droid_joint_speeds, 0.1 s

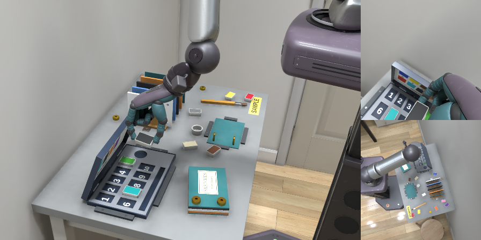R joints -12 65 29 118 27 -45 -21, 405 282 171, -3 18 -98, 97 23 1, 25, tips 15 20 124, 15 74 126, 7 44 69, -10 41 61, -22 40 56. Torso joints 904. Base. Camera 27 931 705, 34 -77 -54, -90 -43 4

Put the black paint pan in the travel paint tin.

[0.52, 0.59, -0.06, -0.17, -1.18, 0.07, 0.24, 0.89, 0.000, 0.000, 0.000, 0.000, 0.000, 0.000, 0.000, 0.000, 0.000, 0.000, 0.000, 0.000, 0.000, 0.000, 0.000, -0.006, 0.000, 0.000, 0.00]
